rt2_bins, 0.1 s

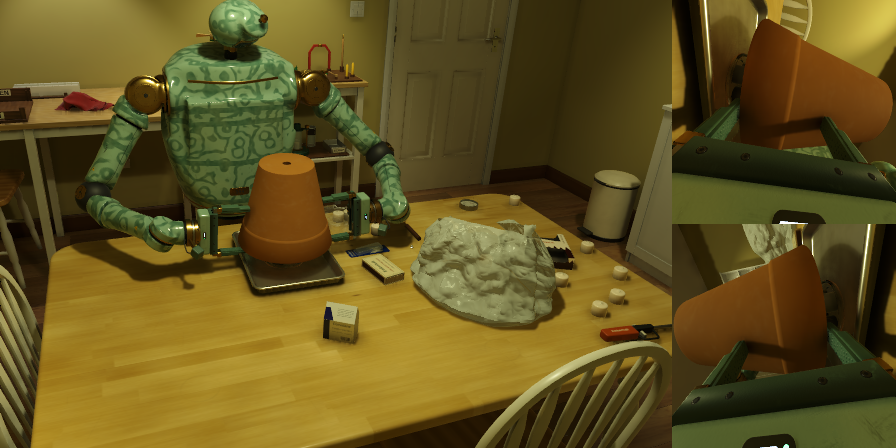R 418 -44 110, 3 100 -6, 4 -6 -100, 106. L 421 183 111, -1 -100 -6, -1 -6 100, 107. Base. Camera 1803 -343 810, -84 34 -43, 35 93 4

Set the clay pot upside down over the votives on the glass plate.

0 128 128 128 128 128 128 15 128 128 128 128 128 128 13 128 129 128
